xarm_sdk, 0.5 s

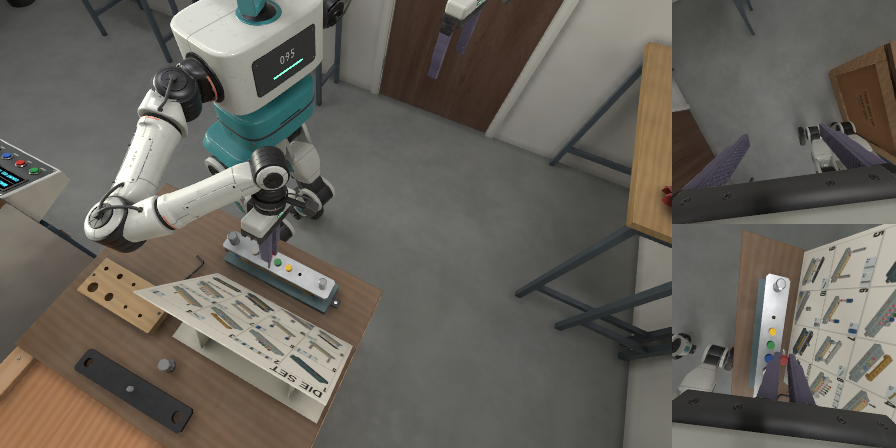R 382 -330 179, 5 -24 -97, 22 -95 24, 14. L 407 330 346, 0 0 -100, 0 -100 0, 128. Base. Camera 686 -488 910, -28 38 -88, 76 64 4
right.set_servo_cartesian([382.2, -330.1, 179.2, 166.0, 0.4, 12.7])
right.set_gripper_position(90)
left.set_servo_cartesian([407.0, 330.1, 345.9, -179.9, 0.0, 0.0])
left.set_gripper_position(850)
base.move(0.0, 0.0, 0.0)

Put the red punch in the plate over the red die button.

right.set_servo_cartesian([442.5, -287.4, 167.9, 164.5, -0.2, 12.7])
right.set_gripper_position(0)
left.set_servo_cartesian([406.9, 330.0, 345.7, -180.0, 0.0, 0.0])
